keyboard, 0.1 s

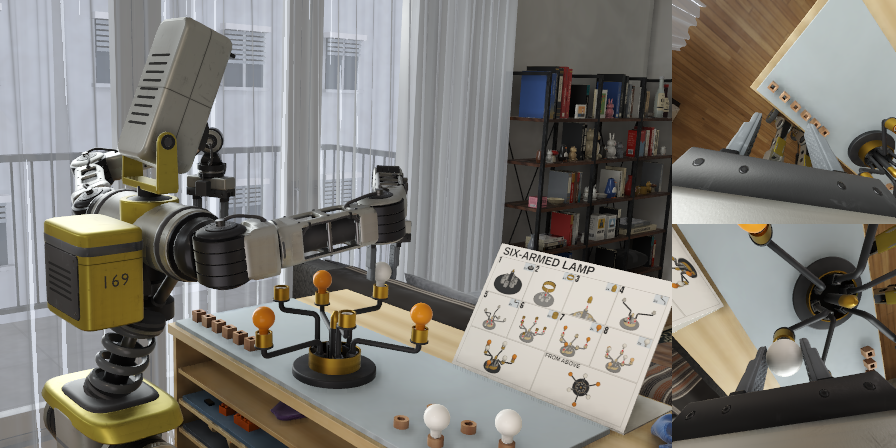R 113 403 1566, -2 100 -1, -89 -2 -45, 44. L -300 346 1786, 0 100 0, 93 0 -38, 60. Base. Camera 613, 1 18 98, 100 -3 0

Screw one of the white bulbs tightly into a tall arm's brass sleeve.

R> e2 x2
